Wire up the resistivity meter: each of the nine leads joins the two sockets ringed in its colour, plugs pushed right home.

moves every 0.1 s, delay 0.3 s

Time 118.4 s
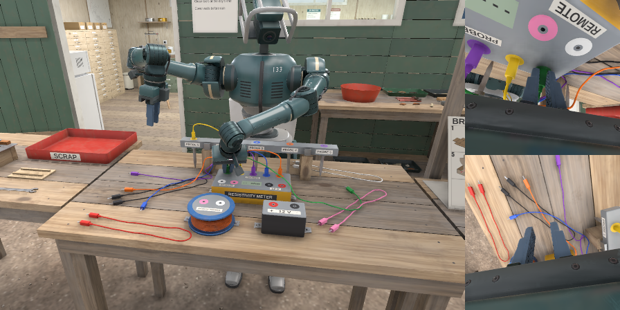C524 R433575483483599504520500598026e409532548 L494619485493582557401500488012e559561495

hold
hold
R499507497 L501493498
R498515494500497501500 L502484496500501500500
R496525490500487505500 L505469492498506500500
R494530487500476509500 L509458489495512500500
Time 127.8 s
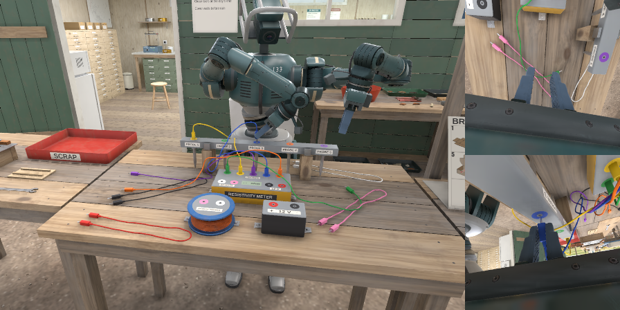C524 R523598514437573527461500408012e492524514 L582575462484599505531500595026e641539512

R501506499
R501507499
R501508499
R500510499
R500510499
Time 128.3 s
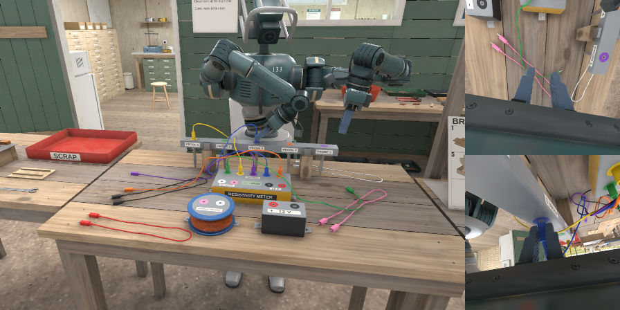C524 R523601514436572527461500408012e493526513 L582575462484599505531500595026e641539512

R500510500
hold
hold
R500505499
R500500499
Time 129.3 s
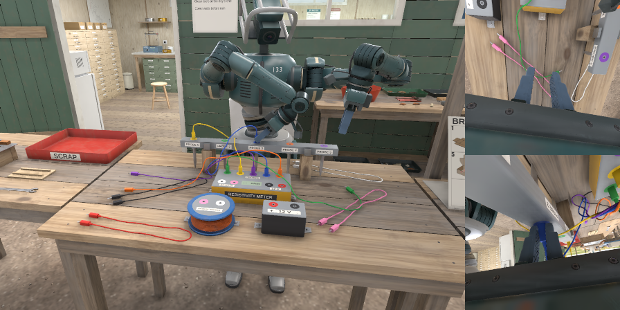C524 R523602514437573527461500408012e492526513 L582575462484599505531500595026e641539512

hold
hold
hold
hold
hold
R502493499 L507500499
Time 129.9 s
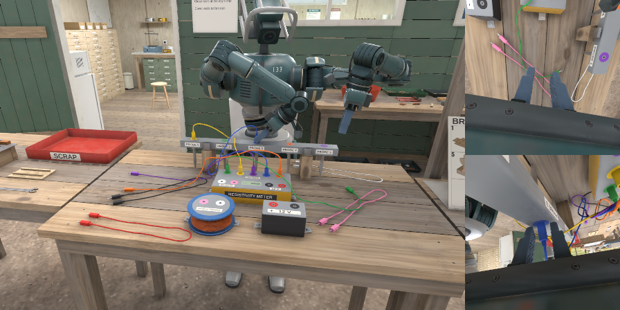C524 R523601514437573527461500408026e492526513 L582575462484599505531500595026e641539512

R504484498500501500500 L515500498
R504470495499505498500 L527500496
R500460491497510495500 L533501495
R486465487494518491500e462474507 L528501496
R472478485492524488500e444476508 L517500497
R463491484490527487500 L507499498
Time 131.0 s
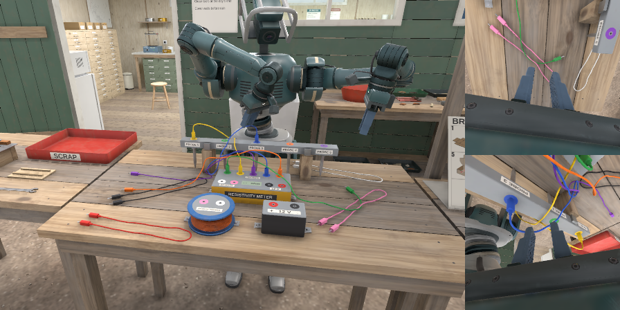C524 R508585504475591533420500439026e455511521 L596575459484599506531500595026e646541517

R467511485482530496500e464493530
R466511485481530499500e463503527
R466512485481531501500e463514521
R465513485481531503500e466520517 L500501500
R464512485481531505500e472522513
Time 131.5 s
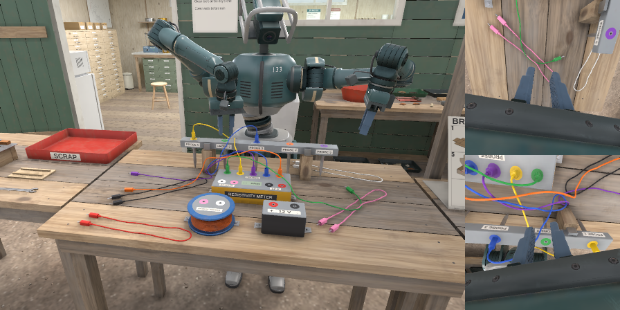C524 R490591496500600508400500492026e431510536 L597575459484599505531500595026e646541517

R463512486482531507500e479522508
R462513487483531510500e486520502
R461513487484531512500e492518496
R460513488485531513500e498519490
R458514489486531515500e503517485
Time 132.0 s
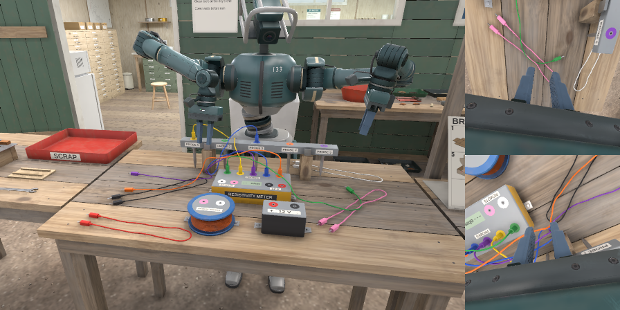C524 R470597488487596476412500548026e418521542 L597575460484599505531500595026e646541517

R457515490489530516500e506521481
R456516491491530517500e509520479
R456518492493530517500
R455520493494529518500
R454523493496526517500
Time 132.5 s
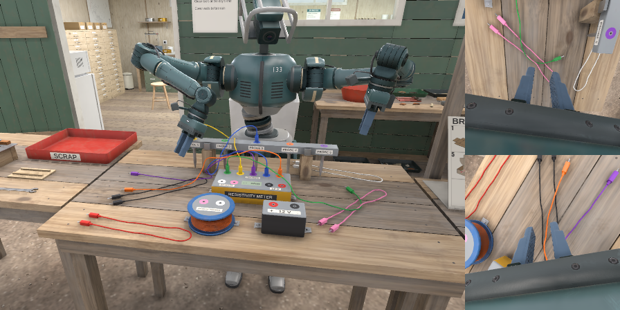C524 R448605482448581472452499588026e419532534 L597575460484599505531500595026e646541517

R455527493498523515500
R461529494500515510500e504530490
R469530495500506504500e497528498
R480524497500501501500e495521502
R490516498e497513502
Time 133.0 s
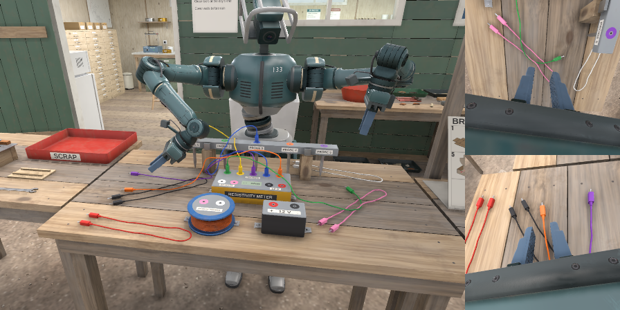C524 R424617478419559499499500600026e425545524 L597575459484599505531500595026e646541517

R497507499e498507501 Le500497501
R500502500
hold
hold
R495502499
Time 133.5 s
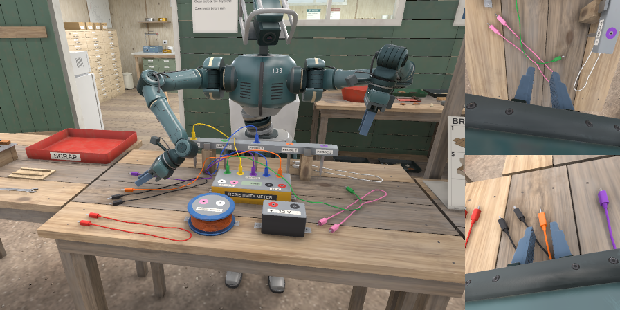C524 R416626477418557501501500600026e423551525 L597575459484599505531500595026e646540517

R489504500500499500500e493506506
R483506500e489509509
R481508500500499500500e491508509
R483508500
R487507500500499500500
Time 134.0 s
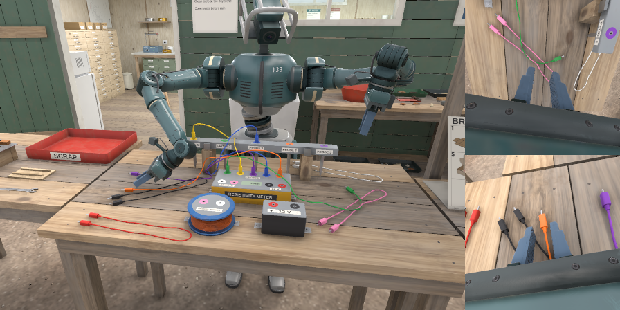C524 R413628477418557501501500600026e421554527 L597575459484599505531500595026e646540517

R492508500
R496509501e497509504
R498508500e497511504
R498507500e498508503
hold
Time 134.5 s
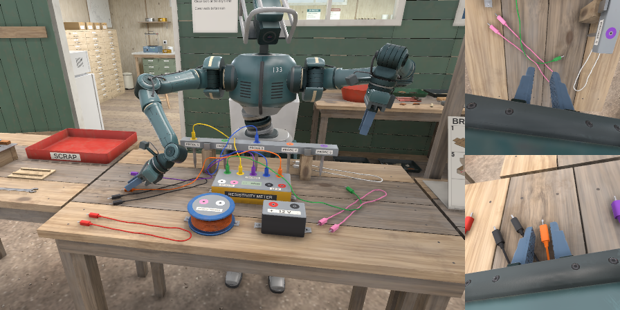C524 R406632477418557500499500600026e419557529 L597575460484599505531500595026e646540517

hold
hold
R500501500500500500474
hold
hold
R500501501
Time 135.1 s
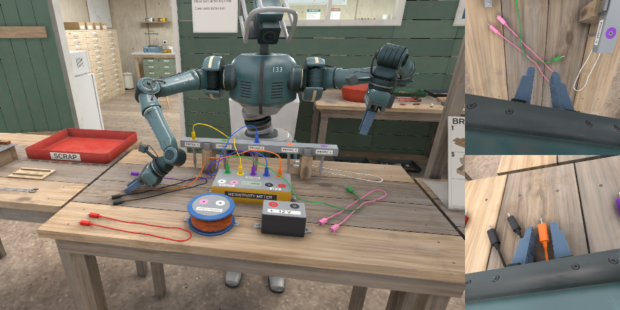C524 R406634477418557499499500600026e418559530 L597575460484599505531500595026e646540517

hold
hold
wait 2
R501493501
R504484501
R514469501500498498500
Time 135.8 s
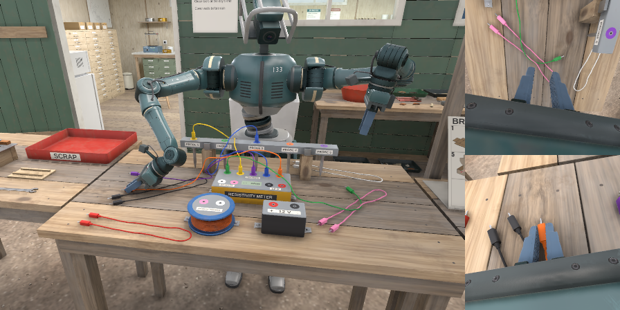C524 R406634477418557499499500600012e418559530 L597575459484599505531500595026e646540517

R526460503500495495500
R537458505500491491500
R545462506501487488500
R551466506503484485500e494478511
R554470507504482483500e495480510
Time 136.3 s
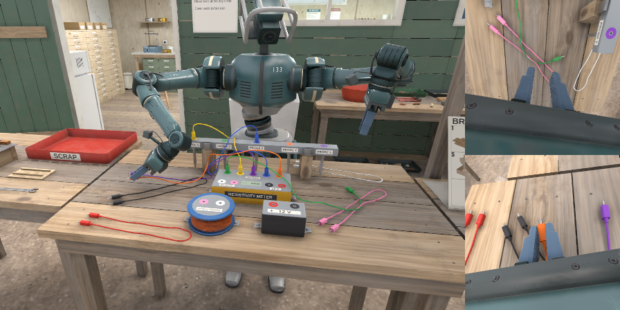C524 R416618478423563493491500600012e415550534 L597575459484599506531500595026e646540517

R556474507506480481500e497484508
R557477508507479481500
R558479509509478481500
R557480509511478481500
R558482510513477481500
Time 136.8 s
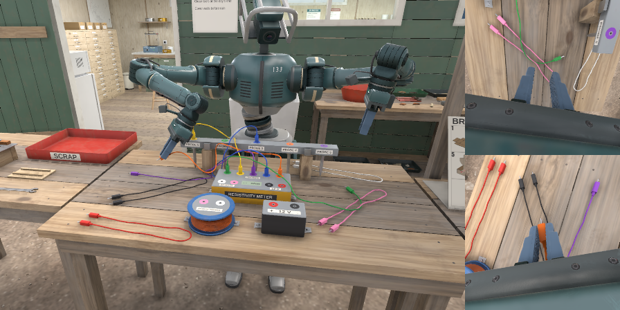C524 R445602483451584478458500591012e412541539 L596575460484599505531500595026e646540517

R558483511514477482500
R558485512516477484500e515493483
R558485513517477485500
R558485514518477486500
R556487515519478488500
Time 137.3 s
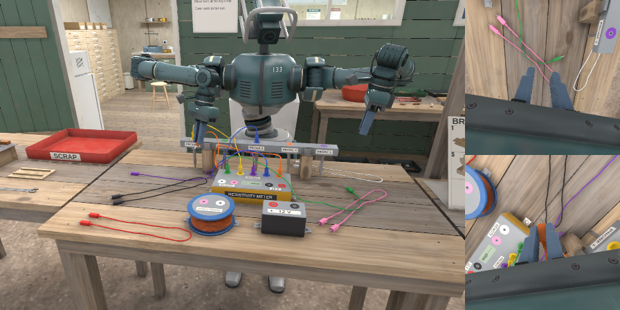C524 R475593489489599488424499565012e417537534 L596575460484599505531500595026e646540517

R556488515519478490500
R556489515519478492500
R557490515519479494500
R556492515519480496500
R557495515518482497500
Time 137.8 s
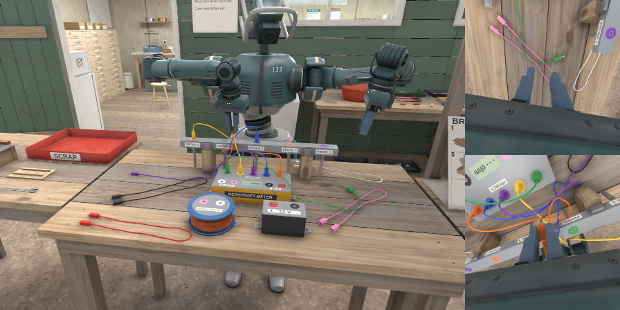C524 R506586497507597523404500528012e435538518 L596575459484599505531500595026e646540517

R557498515517483499500
R558503515514485500500e570506488
R557509514511488500500e568502496
R548518511506493500500e555506500
R536524508502497500500e538511502
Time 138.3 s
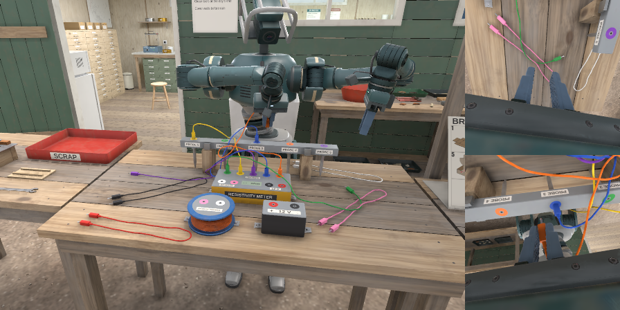C524 R537584506497584554400500494012e470543506 L597575459484599505531500595026e646540517

R520523504
R508517501
R502509499
hold
hold
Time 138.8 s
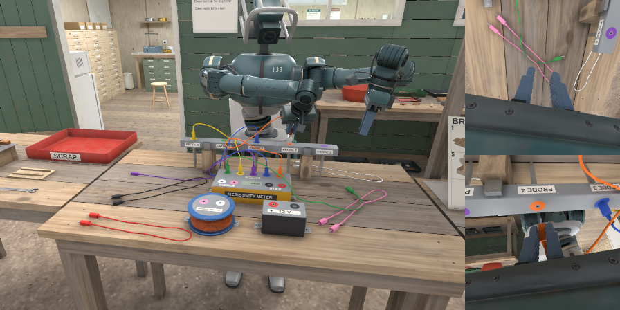C524 R553594510492580559401500487012e488547507 L597575459484599506531500595026e646540517

hold
R500501500
R500504501
R500506501
R500506500
R500505500
R500505500
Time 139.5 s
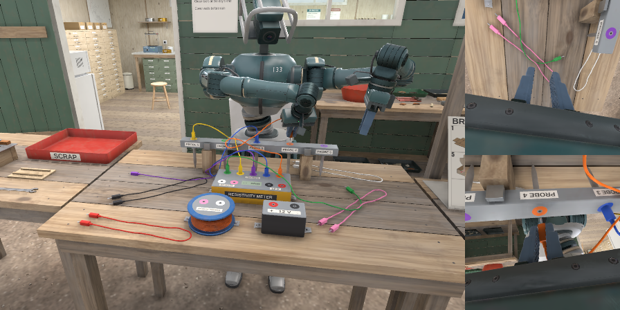C524 R554596510493581559401500487012e488548507 L597575459484599505531500595026e646540517

R500506500
R500506500
R500506500
R500506500
R500507500
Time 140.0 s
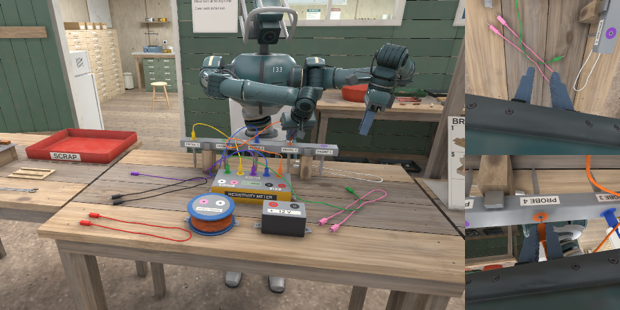C524 R554599510493581559401500487012e488550507 L597575459484599505531500595026e646540517

R500507500
R500508500
R500509500
R500510500
R500512501
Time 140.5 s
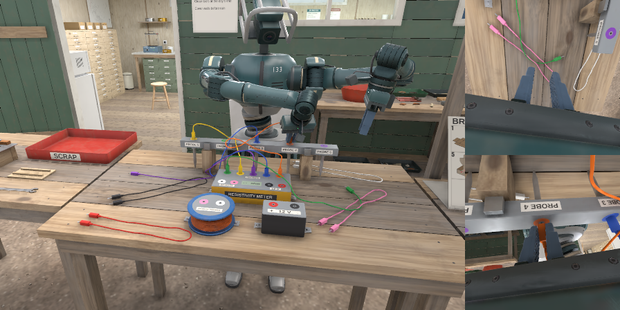C524 R554601509493580559401500487012e489551507 L596575460484599505531500595026e646540517

R500511501
hold
hold
R500505500
R500500500
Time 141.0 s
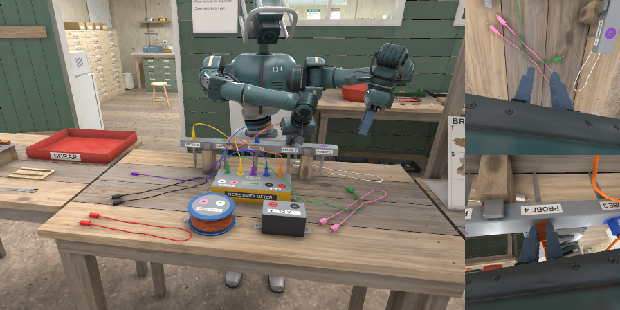C524 R554602509493580560401500487012e489552507 L596575460484599505531500595026e646540517

R500499500
hold
hold
hold
R500499500500500500514
hold
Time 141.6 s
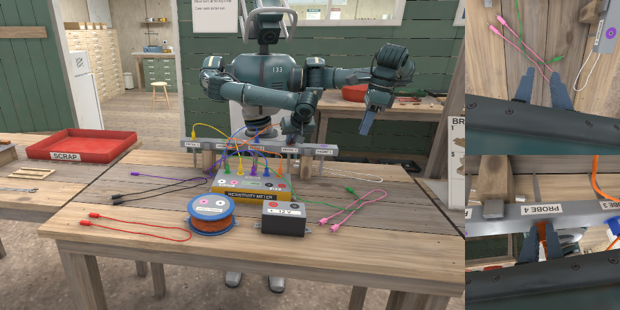C524 R554602510493581558401500487012e488551507 L597575459484599505531500595026e646540517

hold
hold
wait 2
R500493498
R499484495500501500500
R493470489498502500500
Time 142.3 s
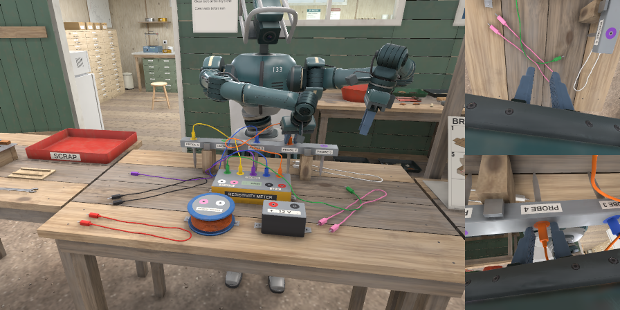C524 R554602510493581558401500488026e488551507 L597575459484599505531500595026e646540517

R484463484496503499500
R469469481492507499500
R455482480488510500500
R447495480485512500500
R445504482483513501500
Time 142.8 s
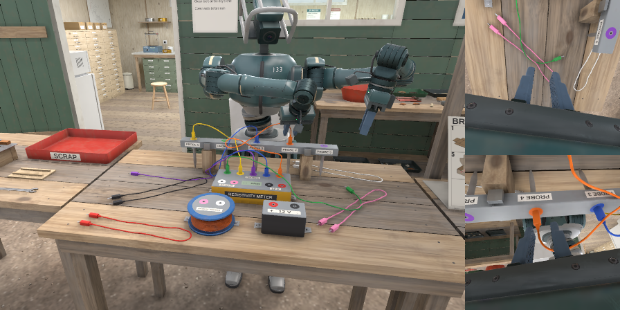C524 R549589504496583555400500491026e480542507 L597575459484599505531500595026e646540517

R445510483482515502500
R446512484481516503500
R446514484480516505500
R446515485480516506500
R446515485480517507500
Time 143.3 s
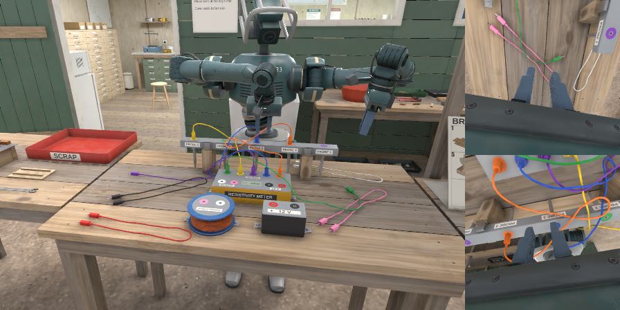C524 R521589494505596527401500516026e447535513 L597575459484599506531500595026e646540517

R446515485480517509500
R446515486480517511500
R445515486481518512500e477496521
R444516486482518513500e482499517
R444515487483517514500e486503513
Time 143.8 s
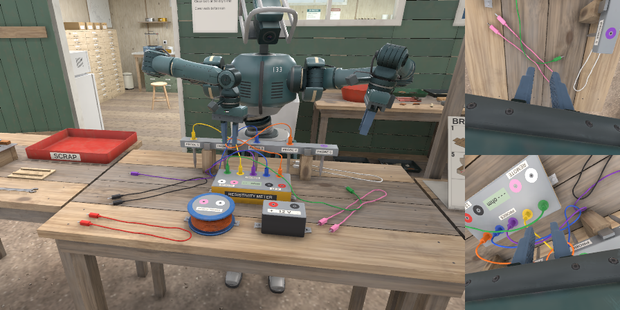C524 R491597485494599489411500546026e426532527 L597575459484599506531500595026e646540517

R443516488484517515500e489507509
R443516489485516515500e492508506
R442516490487516516500e494509503
R442517490488515516500e497512500
R442517490490514515500e493521502
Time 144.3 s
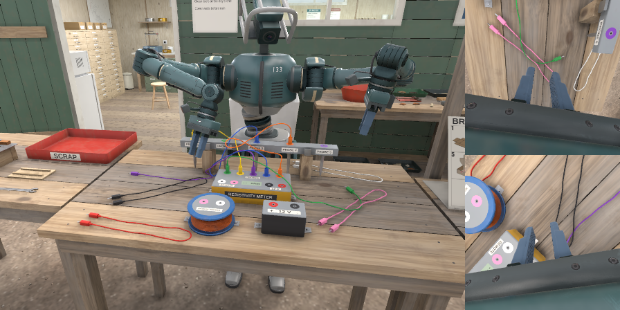C524 R461605478463586465431500572026e418534534 L597575459484599505531500595026e646540517

R441518490491513515500e491527503
R441521491493512513500e494522502
R445522491495509511500e496517502
R453523492497505507500e493521506
R463523493e491521509
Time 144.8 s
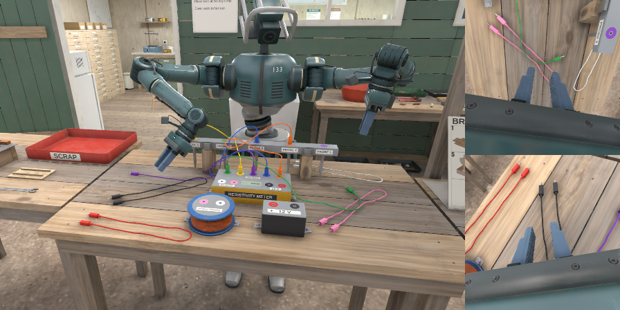C524 R429614473433564463452500588026e414544535 L597575459484599505531500595026e646540517

R476519495
R488514497500500500500
R497508499
R500503500
hold
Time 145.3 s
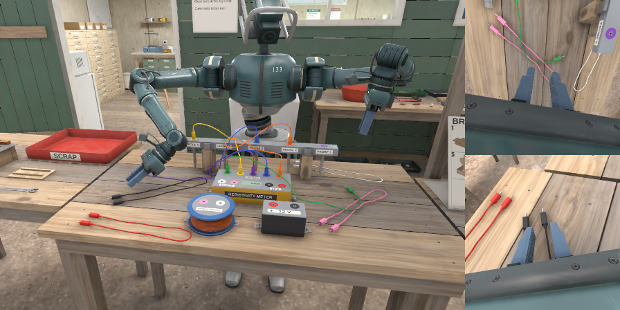C524 R409625469426557466458500591026e412552538 L596575460484599505531500595026e646540517

hold
R495501498
R489504495
R484506493
R482507492500501501500
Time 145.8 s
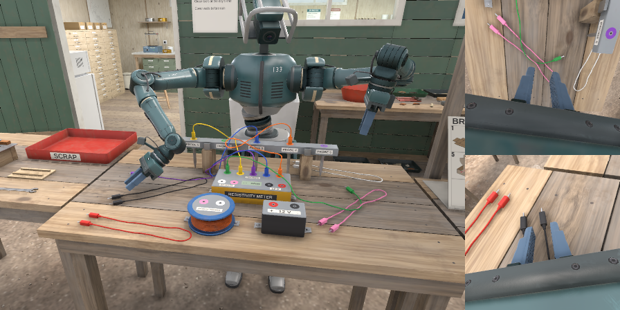C524 R408627469426557466458500591026e412553538 L597575459484599505531500595026e646540517

R484507493
R488507495
R493508497
R496509498
R498508499
